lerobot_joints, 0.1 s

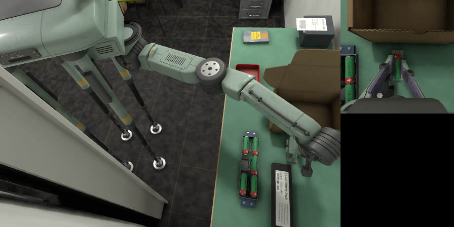R joints 34 98 96 26 -83 -107 -128, 737 -444 30, 11 33 -94, 95 -32 0, 17. Torso joints 584. Base. Camera 405 -679 813, -8 50 -86, 98 -12 -17
{"j1.pos": 34.4, "j2.pos": 97.8, "j3.pos": 96.1, "j4.pos": 25.8, "j5.pos": -83.2, "j6.pos": -107.4, "j7.pos": -128.3, "grip.pos": 14, "t1.pos": 584.5, "forward.pos": 0.0, "left.pos": 0.0, "turn_left.pos": 0.0}

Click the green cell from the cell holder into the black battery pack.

{"j1.pos": 34.9, "j2.pos": 99.0, "j3.pos": 95.6, "j4.pos": 24.8, "j5.pos": -83.0, "j6.pos": -108.4, "j7.pos": -126.9, "grip.pos": 0, "t1.pos": 584.5, "forward.pos": 0.0, "left.pos": 0.1, "turn_left.pos": 0.0}
